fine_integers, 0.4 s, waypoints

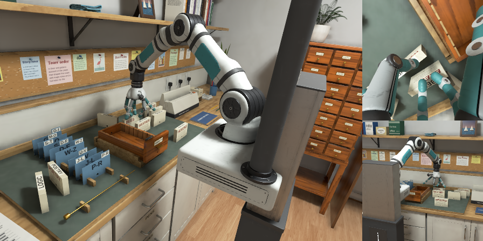R 656 -172 937, -5 6 -100, 100 0 -5, 34, tips 0 -25 146, 112 -36 130, 15 20 147, -15 20 146, -111 -36 131. Base. Camera -109 714 1410, 44 -81 -39, -85 -51 10
65640,-17156,93695,-21662,-21711,-69,3398,0,-2494,14628,11239,-3645,12960,1487,2035,14663,-1472,1998,14644,-11114,-3583,13087,0,0,0

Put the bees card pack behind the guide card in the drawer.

72071,-22062,92216,-21412,-21441,163,3407,0,-2439,14633,11264,-3644,12981,1495,2045,14660,-1490,2065,14649,-11351,-3662,12844,-11,-4,-1
